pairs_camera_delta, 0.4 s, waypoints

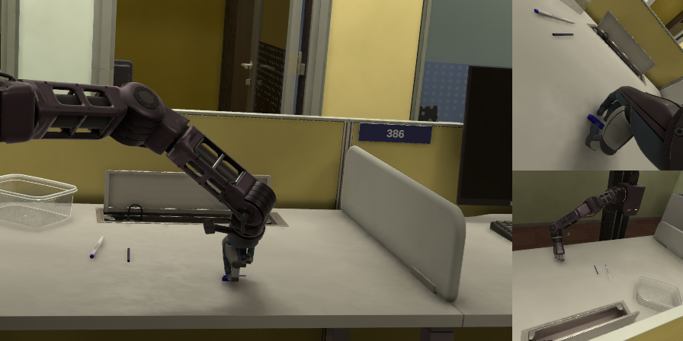R -49 208 1633, -8 98 21, -21 -22 95, 9, tips 14 24 90, 15 55 92, 5 36 62, -8 34 55, -18 33 50. Camera 545, 8 -98 -20

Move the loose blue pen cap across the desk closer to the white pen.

position x=-1 y=+6 z=+1 thumb thumb_x=+0 thumb_y=+0 thumb_z=+1 index index_x=-1 index_y=-1 index_z=+0 middle middle_x=+0 middle_y=+0 middle_z=+0 ring ring_x=+0 ring_y=+0 ring_z=-1 little little_x=+0 little_y=+0 little_z=-1
